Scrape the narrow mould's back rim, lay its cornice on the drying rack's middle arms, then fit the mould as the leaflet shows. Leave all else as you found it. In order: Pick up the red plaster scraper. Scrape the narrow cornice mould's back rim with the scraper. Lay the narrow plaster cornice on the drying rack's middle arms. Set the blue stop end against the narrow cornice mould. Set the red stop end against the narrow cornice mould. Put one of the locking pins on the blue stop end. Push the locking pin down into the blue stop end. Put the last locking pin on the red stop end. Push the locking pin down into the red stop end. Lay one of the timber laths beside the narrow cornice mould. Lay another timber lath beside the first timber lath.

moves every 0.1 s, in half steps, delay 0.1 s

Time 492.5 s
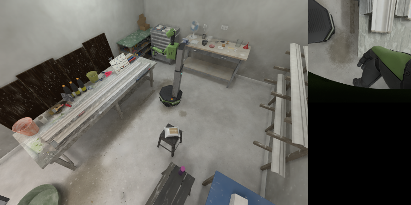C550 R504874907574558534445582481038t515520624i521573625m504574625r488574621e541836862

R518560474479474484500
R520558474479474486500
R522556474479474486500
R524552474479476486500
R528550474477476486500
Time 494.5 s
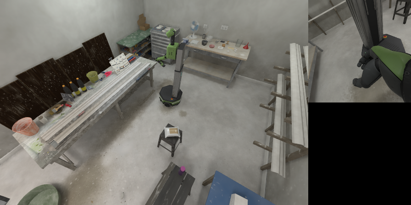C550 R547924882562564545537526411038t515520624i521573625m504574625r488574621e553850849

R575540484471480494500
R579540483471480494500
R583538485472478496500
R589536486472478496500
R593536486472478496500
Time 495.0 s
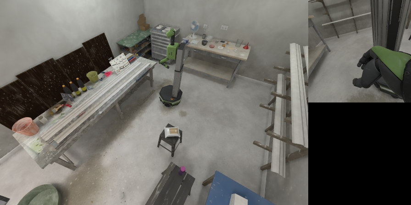C550 R569936878557573538555500417038t515520624i521573625m504574625r488574621e562853846

R593536484472478498500
R595532484472478498500
R597528486472478498500
R599524486472478498500
R591520486474480500500
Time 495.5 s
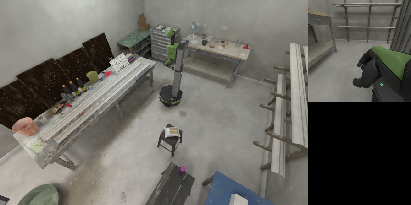C550 R595945874552581528571477433038t515520624i521573625m504574625r488574621e576856844

R557512491484488499500
hold
hold
hold
hold
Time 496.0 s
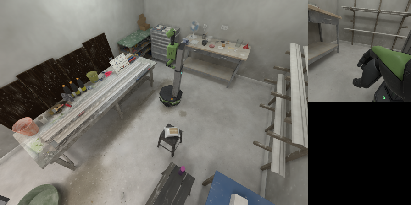C550 R605947872551583524576471441038t515520624i521573625m504574625r488574621e583856843

hold
R458500506505498510500
R415498513508494519500
R401492514508494523500
R403488512508494523500
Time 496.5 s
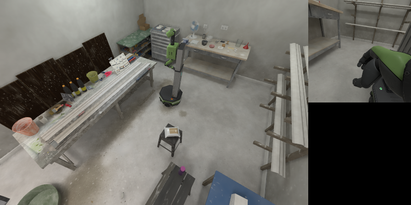C550 R593947874542586528579480442038t515520624i521573625m504574625r488574621e583857842

R403486512508494523500
R403482510508494523500
R404478508508494525500
R406476506508494527500
R406472506508494527500
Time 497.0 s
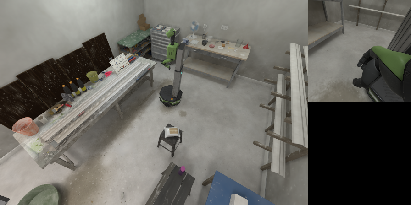C550 R565942877519591536584504446038t515520624i521573625m504574625r488574621e582857839

R408470506508494527500
R406466504508494527500
R408464502506494530500
R410460500506494530500
R412456499506494530500
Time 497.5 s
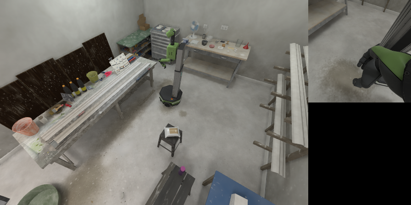C550 R539933878492590543583530452038t515520624i521573625m504574625r488574621e579858837

R414456499506494530500
R415454497506492530500
R417450497506492530500
R417448495506494530500
R417446493506494530500
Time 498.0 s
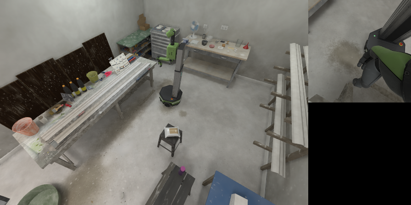C550 R514919877465581547573555460038t515520624i521573625m504574625r488574621e575859834

R419444493506494530500
R423442490504494528500
R423440488504494528500
R423440488504494528500
R425438488504494528500
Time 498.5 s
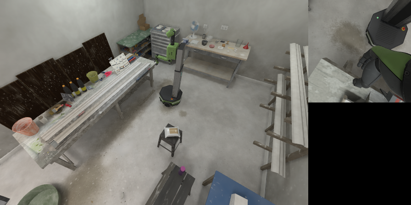C550 R492903874442567547558574466038t515520624i521573625m504574625r488574621e569859831

R427434488504494528500
R433438488504494526500
R459462491503496516500
R488488497
R498498498500500502500
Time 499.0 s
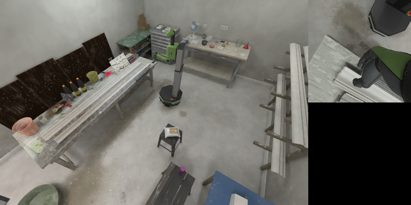C550 R475888872428552546543585471038t515520624i521573625m504574625r488574621e561858829

hold
R498508500500500498500
R485542511498500494500
R472576522497500492500
R468592525497500492500
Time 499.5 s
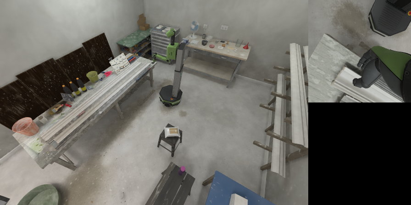C550 R473894873430554546545584470038t515520624i521573625m504574625r488574621e560858829

R468588523
R469566519
R471542518
R466522523
R458508528
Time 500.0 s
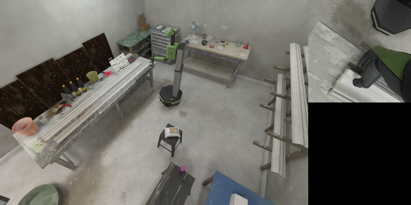C550 R464912879431556546547583469038t515520624i521573625m504574625r488574621e549854833

R456502528500500500500
R460502525
R468500521
R473500518
R485500511
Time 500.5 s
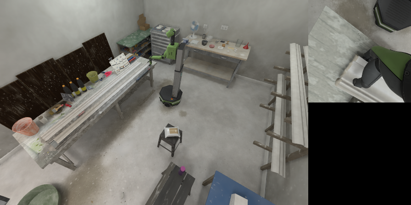C550 R454913886431556546547583470038t515520624i521573625m504574625r488574621e536846839

hold
hold
Rt501507500i500501500
Rt501516500
Rt504528493
Rt505531488i500492500m500492501r499492501
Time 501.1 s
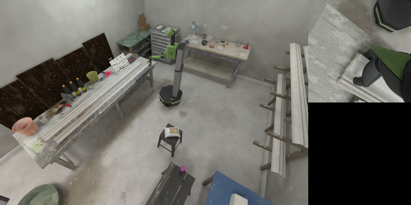C550 R453913887431557546548582469033t516527624i521575625m504574625r488574621e533844840

Rt505529486i501493501m499493502r498493502
Rt504522488i501496501m499493501r498495501
Rt504519489i501499501m499493501r498499501
R494498502500502502500t504521486i500496500r499497500
Rt503522482m501492500
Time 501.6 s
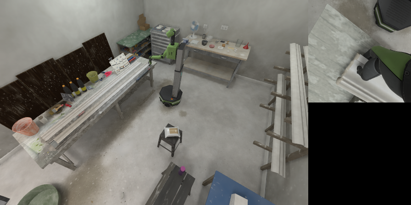C550 R453913887431557546548582470000t520557615i522574627m502570628r487571624e534844840

Ri499492499
Rt503520483
Rm501491498
R496498502
R496490502
R496482502
R494472502500502500500
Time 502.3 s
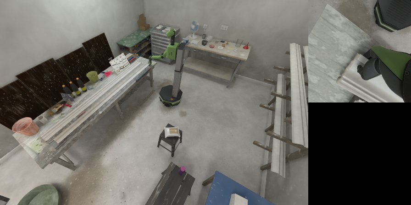C550 R453913887431556546547583470000t520559614i521575626m503571631r486572624e534844840

R494462501
R496456500t503517485r500493500
R498458498
R501458494i500490499
R505462492r500493500
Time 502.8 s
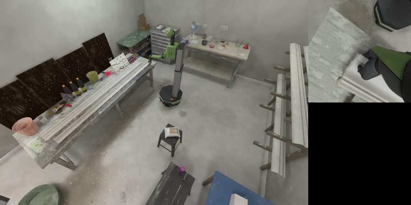C550 R452907887431556547547583470000t520560613i521576626m503572631r485573625e536845840

R511470489t503517486
R517476487498502498500
R521478482
R524482480
R528484478498502498500
